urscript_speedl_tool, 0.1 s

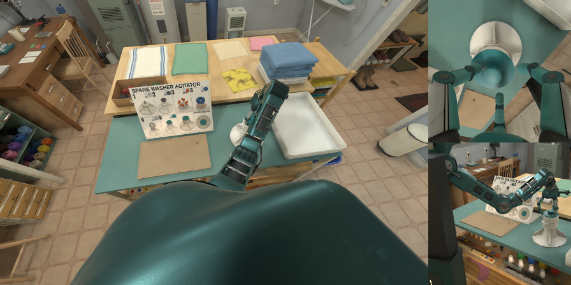R 207 574 474, 0 100 0, 10 0 -99, 75, tips 0 -46 152, 40 23 152, -40 23 152. Camera 767, 0 86 50, 100 0 0

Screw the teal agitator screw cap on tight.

speedl(in_tool([0.000, -0.039, 0.002, 0.00, 0.00, -0.96]), a=5)
rq_move(160)
set_thumb([0.000, 0.032, 0.000])
set_index([-0.025, -0.014, 0.000])
set_middle([0.025, -0.014, 0.000])
